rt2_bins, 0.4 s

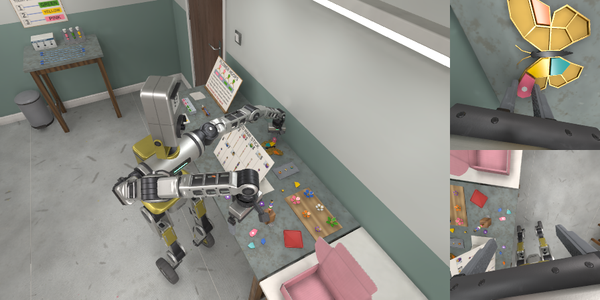R 489 -33 466, 0 0 -100, 0 -100 0, 110. L 115 766 22, 0 -1 -100, -78 -63 1, 26. Base. Camera 751 -415 1296, -46 50 -73, 73 68 0

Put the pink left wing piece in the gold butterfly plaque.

0 128 128 128 128 128 128 0 128 127 126 128 128 128 207 128 128 128
